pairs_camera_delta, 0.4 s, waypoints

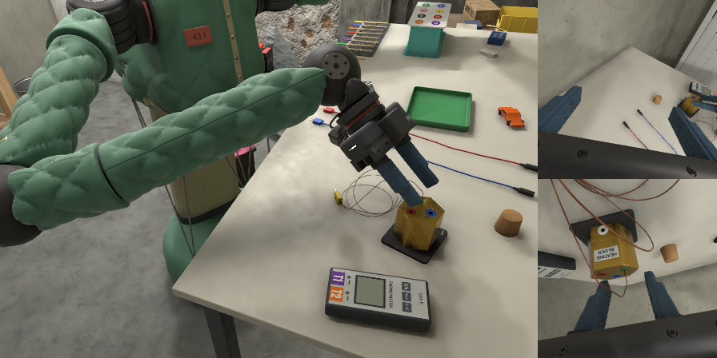R 218 13 575, 62 78 -3, 66 -50 56, 43. L 476 -328 626, 13 91 -40, -99 14 -1, 110. Camera 1367, -6 -78 -63

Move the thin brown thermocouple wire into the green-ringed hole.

R: position x=-24 y=-40 z=-8 grip=+17 | L: position x=+0 y=+0 z=+0 rotation rx=+0.0 ry=+0.1 rz=-0.1
